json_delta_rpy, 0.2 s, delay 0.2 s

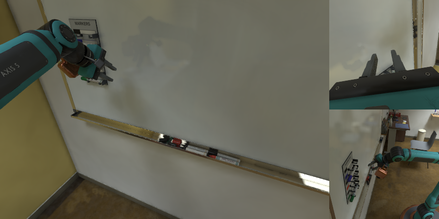R 531 306 1220, 75 18 -64, -60 -23 -76, 36. Camera 221 -278 1432, 63 59 -52, 69 -73 1

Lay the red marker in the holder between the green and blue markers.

{"arm": {"position": {"x": 13.9, "y": -39.9, "z": -24.2}, "rotation": {"roll": -0.1, "pitch": 0.6, "yaw": 0.2}}}
